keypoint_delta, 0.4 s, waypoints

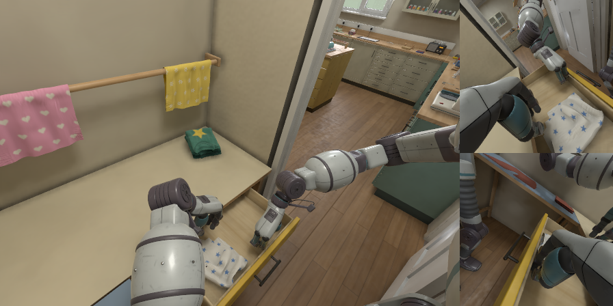R 216 775 464, 0 100 -1, -69 -1 -73, 0, tips 21 50 152, 30 65 154, 6 63 154. L 0 670 446, 0 100 0, -69 0 -72, 22, tips 21 -37 153, 30 -79 154, 6 -80 155. Base. Camera 1526, 7 61 79, 99 -12 0

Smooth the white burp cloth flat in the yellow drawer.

R512500488503500503497500497t500502499i500498499m500500500 L500500501504499502498499496t500500500i500501500m500500500 B500500500
